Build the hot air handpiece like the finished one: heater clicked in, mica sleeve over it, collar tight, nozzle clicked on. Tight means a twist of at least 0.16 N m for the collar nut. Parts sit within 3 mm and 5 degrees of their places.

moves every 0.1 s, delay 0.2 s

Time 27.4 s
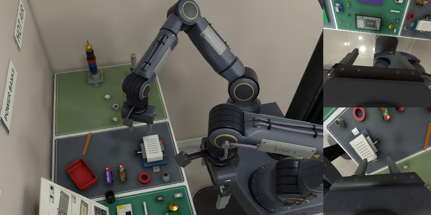C548 R479741428501600500402501520057e516659493 L529685348500600500479500598110e606634337

R507517452499482500503
R507519455499483500500
R505521462500485500500
R504522476500490500500
R502521491499496501500
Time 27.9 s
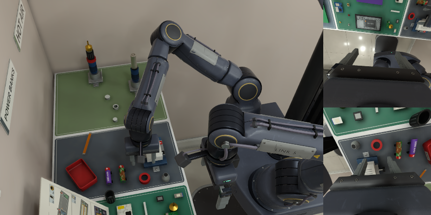C548 R482751402500600500401500485060e502669474 L529685348500600500479500598110e606634337

R501512499
hold
hold
hold
hold
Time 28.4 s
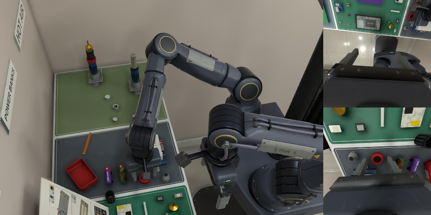C548 R482759395500600500403500476060e499674467 L529685348500600500479500598110e606634337

R500500501
R500500502 L501499501
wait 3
R501505501500500500497e497506500
R501511501e495510499
R501512501
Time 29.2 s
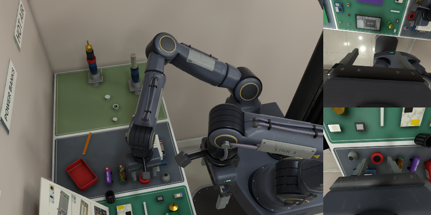C548 R482759396500600500403500476060e499674468 L529685348500600500479500598110e606634337

R501510500
R501506500 L502499501
R501502500500500500495
R501500501
R501499501500500500480
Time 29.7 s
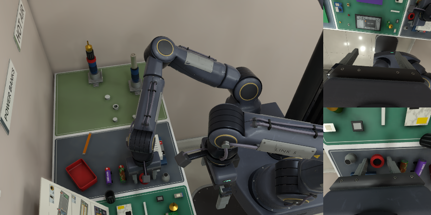C548 R482765396500600500403500476052e497677467 L529685348500600500479500598110e606634337

hold
hold
hold
R500498500
R500489501500500500504
R501478502
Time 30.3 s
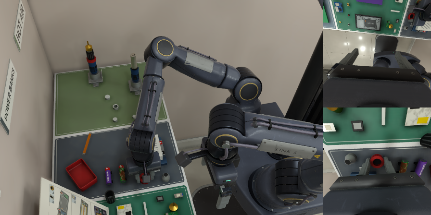C548 R482765396500600500403500476039e497677467 L529685348500600500479500598110e606634337

R500465508500498500500
R499458517500495500500
R497460531500490500500e514482531
R496469543500487500500e515487539
R495477550500485500500e518488543
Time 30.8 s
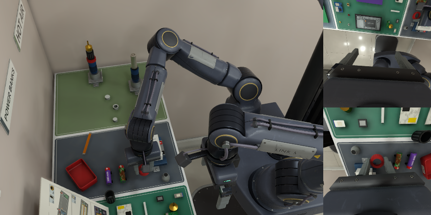C548 R482751399500600500404500473039e501670472 L529685348500600500479500598110e606634337

R495481552500484500500e521490542
R494483553501483500500
R494484553501484500500
R495484552500484500500
R495483552500483500500e527495532
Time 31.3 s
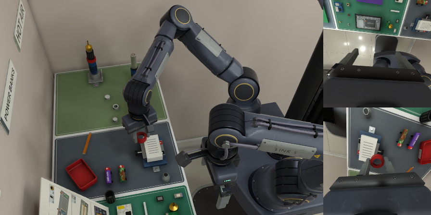C548 R479738425500600500416500446039e513663495 L529685348500600500479500598110e606634337

R494483552501483500500e526497529
R494483552501484500500
R495483552500484500500 L501500500
R495483552500483500500
R495483552501483500500e522501518
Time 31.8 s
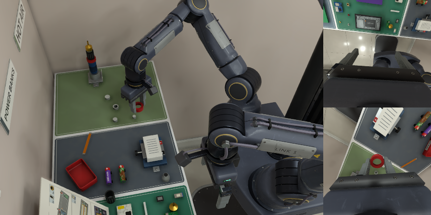C548 R476729454500600500436500423039e528660511 L529685348500600500479500598110e606634337

R494483552501483500500
R494484552500484500500
R495484551500484500500
R495483552501483500500
R495483551501484500500
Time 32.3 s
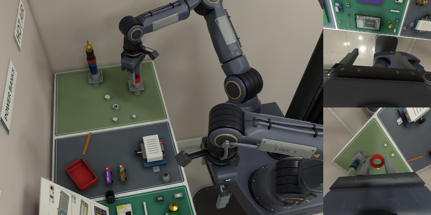C548 R472720483500600500463500407039e541659521 L529685348500600500479500598110e606634337

R494484551500484500500e504510511
R495488548500484500500e501512510
R497501534501489500500e500511508
R500513517501494500500
R500511505
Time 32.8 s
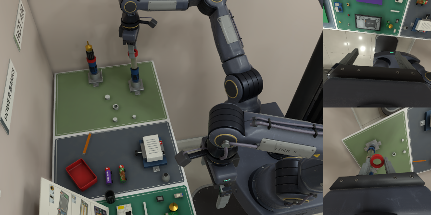C548 R469712511500600499492499400039e545663526 L529685348500600500479500598110e606634337

hold
hold
hold
hold
hold
R502499498
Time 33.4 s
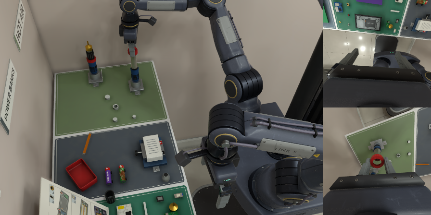C548 R468716516500600500498500400039e545666528 L529685348500600500479500598110e606635337

hold
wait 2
R501502500
R501504500
R502506500
R502507500
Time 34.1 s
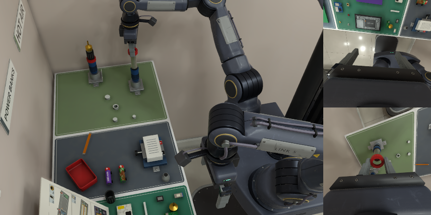C548 R469716516500600500498500400039e545666528 L529685348500600500479500598110e606635337

R502511499
R502515499
R501517500
R502518500
R502517499
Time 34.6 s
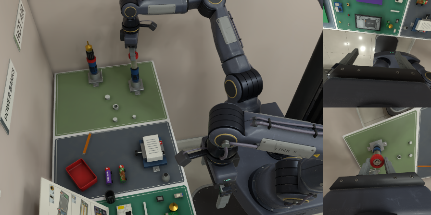C548 R469722516500600500498500400039e546667529 L529685348500600500479500598110e606635337

R502517499
R501517500
R501516500e499509506
R501512499
R501507499
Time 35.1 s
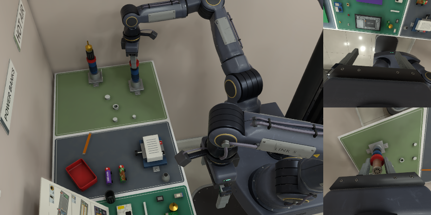C548 R469733516500600500498500400039e545672532 L529685348500600500479500598110e606634337

hold
hold
hold
R502500499500525500500
R502500499500550500500
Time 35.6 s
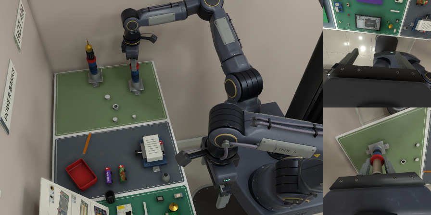C548 R469736516500600500498500400039e545672533 L529685348500600500479500598110e606634337

R502500499500558500500e500488492
R502500499500560500500
R501500499500559500500
R501500499500559500500e499488491
R501500500500560500500
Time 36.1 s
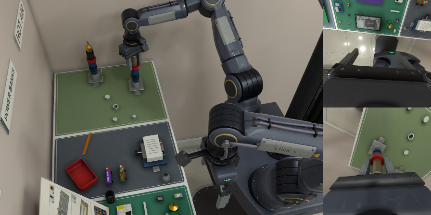C548 R469736516500600500419500442039e546667529 L529685348500600500479500598110e606634337

R502500500500559500500
R502500500500560500500e499490490
R502500500500559500500
R502500500500560500500
R502500500500560500500e498491491
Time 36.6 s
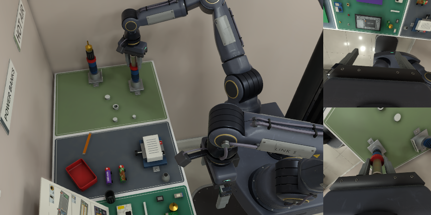C548 R469736516500600500412500547039e545660524 L529685348500600500479500598110e606634337

R502500500500560500500
R502500500500560500500
R502499500500559500500e498493492
R502499500500560500500
R502499500500559500500
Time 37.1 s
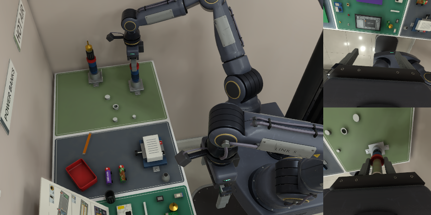C548 R469736516500600500505500600039e544655518 L529685348500600500479500598110e606634337

R502499500500559500500
R502499499500559500500e498495493
R502499499500560500500
R502500499500559500500
R502500499500560500500
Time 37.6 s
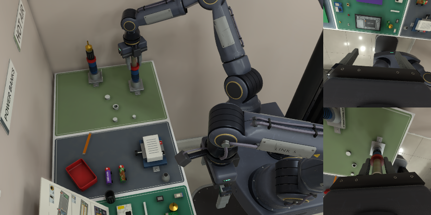C548 R469736516500600500592500539039e543652513 L529685348500600500479500598110e606634337

R502500499500559500500e499497493
R502500499500560500500
R502500499500559500500
R502500499500557500500
R502500499500551500500
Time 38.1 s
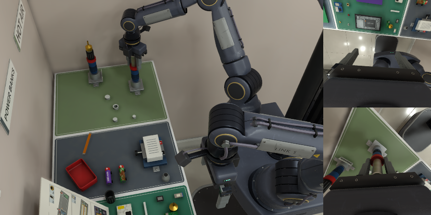C548 R469736516500600500575500433039e542649509 L529685348500600500479500598110e606635337

R502499499500544500500e499498497
R502499500500539500500
R502499500500522500500e498497494
hold
hold
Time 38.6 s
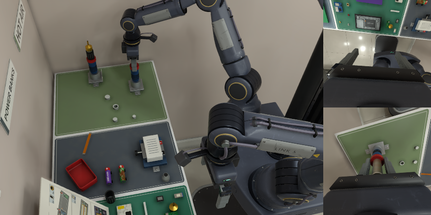C548 R469736516500600500500500400039e541647506 L529685348500600500479500598110e606634337

R501499500500500500513
hold
hold
hold
hold
hold
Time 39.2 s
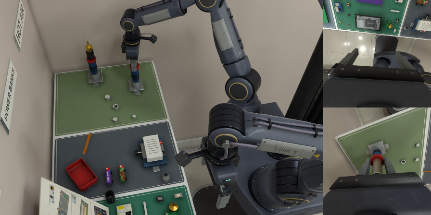C548 R469736516500600500497500400048e540647505 L529685348500600500479500598110e606634337

R501499499
R501499499500484500500
R501499499500460500500
R501499500500445500500
R501499500500442501500
R501499500500441501500e503504509
